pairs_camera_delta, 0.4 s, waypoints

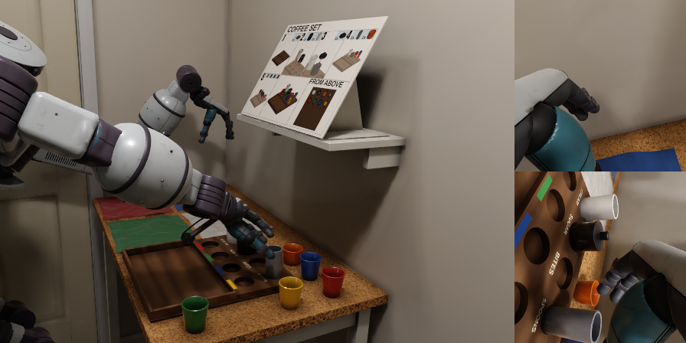R 21 185 1099, 72 65 23, -8 -25 96, 81, tips 21 8 154, 30 109 155, 6 109 155. L -158 -134 1680, -4 97 26, -71 16 -69, 119, tips 21 13 152, 30 -130 154, 6 -130 154. Base. Camera 570, 4 -97 -26

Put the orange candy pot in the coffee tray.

R: position x=+2 y=-30 z=+7 rotation rx=+1.9 ry=+5.5 rz=+7.2 grip=+5 thumb thumb_x=+0 thumb_y=-3 thumb_z=+0 index index_x=+0 index_y=+2 index_z=+0 middle middle_x=+0 middle_y=+2 middle_z=+0 | L: position x=+0 y=+0 z=+0
